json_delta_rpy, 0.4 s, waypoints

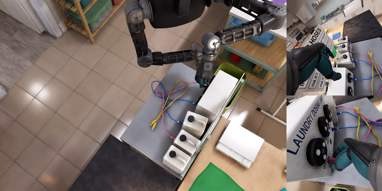R 359 143 56, 44 57 -70, 49 -80 -35, 12, tips 15 28 124, 15 66 125, 6 44 72, -10 41 63. L 463 -2 407, 1 -1 -100, -94 34 -2, 41, tips 15 -8 124, 15 -85 125, 7 -43 74, -10 -40 66. Base. Camera 984 -395 1638, -39 6 -92, 26 96 -5

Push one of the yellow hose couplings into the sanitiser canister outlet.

{"right": {"position": {"x": -5.8, "y": -29.8, "z": 22.0}, "rotation": {"roll": -0.5, "pitch": -0.2, "yaw": -1.5}, "grip": 0.16, "thumb": {"thumb_x": 0.4, "thumb_y": -2.8, "thumb_z": 0.4}, "index": {"index_x": -0.3, "index_y": 2.5, "index_z": 0.0}, "middle": {"middle_x": -0.1, "middle_y": -0.4, "middle_z": 2.0}, "ring": {"ring_x": 0.0, "ring_y": -0.7, "ring_z": 2.8}}, "left": {"position": {"x": 0.2, "y": -0.2, "z": 0.3}, "thumb": {"thumb_x": 0.0, "thumb_y": 0.1, "thumb_z": 0.0}, "index": {"index_x": -0.3, "index_y": -0.3, "index_z": -0.2}, "middle": {"middle_x": 0.0, "middle_y": -0.3, "middle_z": -0.8}, "ring": {"ring_x": 0.0, "ring_y": 0.2, "ring_z": -0.6}}, "base": {"forward": 0.1, "left": 0.1, "turn_left": 0.0}}
